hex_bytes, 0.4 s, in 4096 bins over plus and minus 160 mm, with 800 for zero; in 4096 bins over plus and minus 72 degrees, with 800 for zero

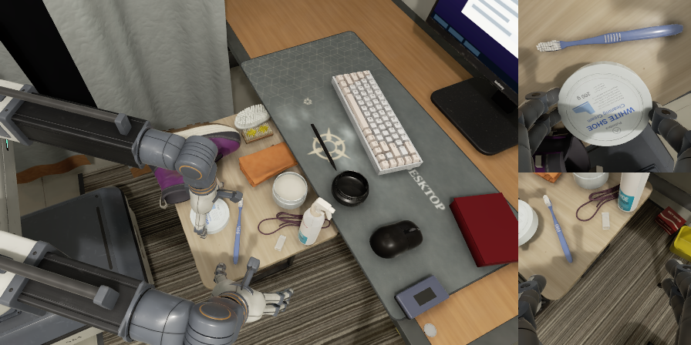R 0 711 175, 24 84 48, 91 -2 -41, 126, tips 0 -73 146, 12 72 146, -12 72 147. L -108 778 358, -1 100 0, -23 0 -97, 86, tips 0 53 146, 12 -51 147, -12 -51 147. Camera 1394, 1 85 52, 100 -2 0

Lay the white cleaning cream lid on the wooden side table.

7A487F74E81E7CA7EC0008008008008008008008008008008078019C38047FE80B6EF800800800800800800800800800
